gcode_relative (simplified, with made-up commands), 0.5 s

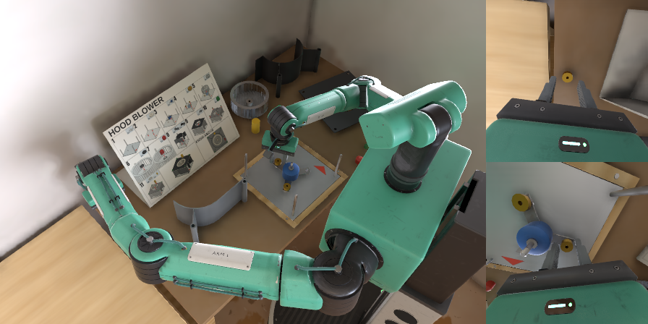R 442 -175 38, 0 0 -100, 97 26 0, 33. L 784 280 50, 0 0 -100, -30 -95 0, 44. Base. Camera 52 632 1277, 32 -48 -81, -83 -55 0

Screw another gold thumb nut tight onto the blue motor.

T1 G91 G1 X-0.4 Y0.2 Z-0.4 A-0.2 B-0.3 C58.5 S32.8
